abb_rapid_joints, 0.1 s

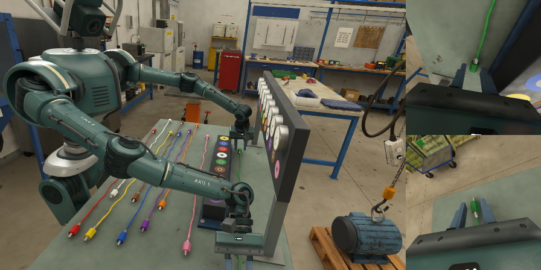R joints 72 19 -92 32 39 -81 118, 640 -423 34, 12 -74 -67, -99 -2 -15, 32. L joints 83 21 -105 45 80 -77 -59, 629 278 33, 7 29 -95, -100 -3 -8, 32. Torso joints 483. Base. Camera 578 -759 562, -12 90 -42, 98 17 7
T_ROB_R: MoveAbsJ [72.3,19.4,-91.8,31.7,38.6,-80.9,117.6], vmax, fine, tool0;
T_ROB_R: g_MoveTo 31.8;
T_ROB_L: MoveAbsJ [82.9,20.6,-104.8,45.4,80.1,-77.0,-58.5], vmax, fine, tool0;
T_ROB_L: g_MoveTo 32.3;
Set_torso [483.0];
Set_base [0.0,0.0,0.0];

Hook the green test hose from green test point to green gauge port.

T_ROB_R: MoveAbsJ [71.2,17.0,-91.5,26.8,38.4,-78.4,116.7], vmax, fine, tool0;
T_ROB_L: MoveAbsJ [81.5,20.0,-104.6,44.0,79.9,-75.9,-59.6], vmax, fine, tool0;
Set_base [-0.1,0.1,0.0];
